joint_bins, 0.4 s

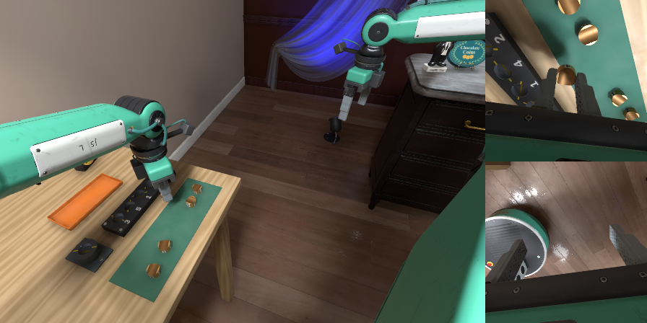R joints 15 111 -16 117 108 -80 19, 409 -523 146, 0 0 -100, 0 -100 0, 110. L joints 105 14 -111 87 -74 74 -36, 605 4 59, -1 0 -100, -97 24 1, 25. Torso joints 513. Camera 194 144 502, 53 -52 -67, -71 -70 -1

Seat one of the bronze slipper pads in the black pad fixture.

129 128 128 128 128 128 128 255 121 110 122 69 142 133 176 0 127
